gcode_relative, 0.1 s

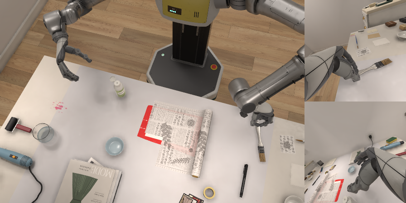R 560 -318 242, 15 87 -47, 99 -17 0, 79, tips 11 4 134, 25 99 136, 7 99 135, -12 99 131. L 511 450 49, 28 12 -95, 31 -95 -3, 0, tips 19 -44 122, 20 -57 123, 7 -48 69, -11 -46 62. Camera 996 205 1142, -38 -19 -90, -32 94 -7

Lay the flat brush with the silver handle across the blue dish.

T2 G91 G1 X2.4 Y1.9 Z-2.8 A-0.1 B0.5 C0.0 S0.0
T2 M100 (thumb) -1.0 5.9 0.9
T2 M100 (index) -1.1 -5.3 1.0
T2 M100 (ring) 0.1 0.4 3.1
